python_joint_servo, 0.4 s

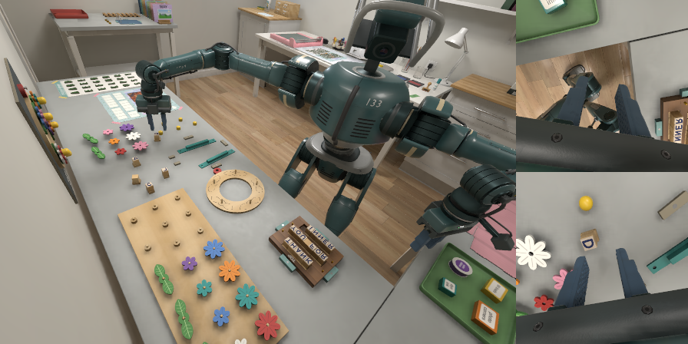R joints 113 84 -117 77 -86 87 -54, 391 -596 72, -1 1 -100, -72 70 1, 34. L joints 112 82 -103 128 97 -95 96, 332 331 128, 1 1 -100, 76 -65 0, 34. Torso joints 311. Base. Camera 864 122 598, -66 -35 -66, -57 82 13
right.servo_j([1.969, 1.471, -2.038, 1.339, -1.509, 1.517, -0.942])
right.gripper.move(0.034)
left.servo_j([1.958, 1.425, -1.796, 2.240, 1.700, -1.661, 1.680])
left.gripper.move(0.034)
torso.move(0.311)
base.move(0.000, 0.000, 0.000)

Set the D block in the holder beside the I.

right.servo_j([1.925, 1.450, -2.048, 1.260, -1.494, 1.466, -0.991])
